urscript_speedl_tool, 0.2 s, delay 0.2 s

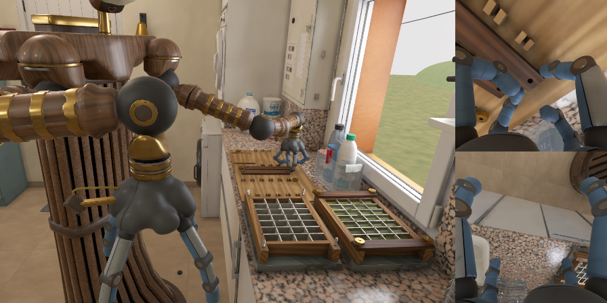R -106 374 410, 0 100 0, 45 0 89, 195, tips 0 -110 179, 109 0 179, 0 109 179, -109 0 179. L 382 670 1561, 0 100 0, -7 0 100, 45, tips 0 33 175, 34 0 132, 0 -32 176, -34 0 133. Base. Camera 697, 1 35 94, 100 -4 0

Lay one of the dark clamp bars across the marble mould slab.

speedl(in_tool([-0.001, 0.002, 0.000, 0.00, 0.00, 0.00]), a=5) # right
rq_move(0) # right
set_thumb([0.000, 0.000, 0.000]) # right
set_index([0.000, 0.000, 0.000]) # right
set_middle([0.000, 0.000, 0.000]) # right
set_ring([0.000, 0.000, 0.000]) # right
speedl(in_tool([0.001, -0.003, -0.029, 0.00, 0.00, 0.00]), a=5) # left
rq_move(198) # left
set_thumb([0.000, 0.000, 0.000]) # left
set_index([0.000, 0.000, 0.000]) # left
set_middle([0.000, 0.000, 0.000]) # left
set_ring([0.000, 0.000, 0.000]) # left
set_base([0.000, 0.000, 0.00])
